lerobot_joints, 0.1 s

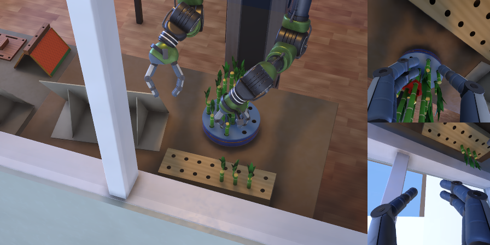R joints -20 20 115 -36 -86 -102, 656 -71 377, 59 28 -75, -52 85 -9, 41, tips 0 -29 146, 12 28 147, -12 28 147. L joints -4 14 100 34 -93 138, 546 116 190, -12 -4 -99, 53 -85 -3, 34, tips 0 26 146, 12 -25 147, -12 -25 147. Torso joints 682. Base. Camera 1700 464 1602, -59 -27 -76, -39 92 -2
{"right_j1.pos": -20.1, "right_j2.pos": 19.8, "right_j3.pos": 115.5, "right_j4.pos": -35.7, "right_j5.pos": -85.6, "right_j6.pos": -101.9, "right_grip.pos": 32, "right_thumb_x.pos": 0.0, "right_thumb_y.pos": -29.5, "right_thumb_z.pos": 145.6, "right_index_x.pos": 11.5, "right_index_y.pos": 28.5, "right_index_z.pos": 146.5, "right_middle_x.pos": -11.5, "right_middle_y.pos": 28.0, "right_middle_z.pos": 146.9, "left_j1.pos": -4.5, "left_j2.pos": 13.9, "left_j3.pos": 100.2, "left_j4.pos": 33.8, "left_j5.pos": -92.7, "left_j6.pos": 137.7, "left_grip.pos": 27, "left_thumb_x.pos": 0.0, "left_thumb_y.pos": 26.1, "left_thumb_z.pos": 145.9, "left_index_x.pos": 11.5, "left_index_y.pos": -25.4, "left_index_z.pos": 147.1, "left_middle_x.pos": -11.5, "left_middle_y.pos": -24.6, "left_middle_z.pos": 146.6, "t1.pos": 681.7, "forward.pos": 0.0, "left.pos": 0.0, "turn_left.pos": 0.0}

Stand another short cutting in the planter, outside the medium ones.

{"right_j1.pos": -20.1, "right_j2.pos": 19.8, "right_j3.pos": 115.4, "right_j4.pos": -35.7, "right_j5.pos": -85.6, "right_j6.pos": -101.9, "right_grip.pos": 33, "right_thumb_x.pos": 0.0, "right_thumb_y.pos": -30.0, "right_thumb_z.pos": 145.5, "right_index_x.pos": 11.5, "right_index_y.pos": 29.0, "right_index_z.pos": 146.5, "right_middle_x.pos": -11.5, "right_middle_y.pos": 28.1, "right_middle_z.pos": 146.9, "left_j1.pos": 1.2, "left_j2.pos": 21.4, "left_j3.pos": 92.4, "left_j4.pos": 33.2, "left_j5.pos": -92.9, "left_j6.pos": 140.5, "left_grip.pos": 27, "left_thumb_x.pos": 0.0, "left_thumb_y.pos": 26.2, "left_thumb_z.pos": 145.9, "left_index_x.pos": 11.5, "left_index_y.pos": -25.5, "left_index_z.pos": 147.0, "left_middle_x.pos": -11.5, "left_middle_y.pos": -24.8, "left_middle_z.pos": 146.6, "t1.pos": 681.7, "forward.pos": 0.1, "left.pos": 0.0, "turn_left.pos": 0.0}
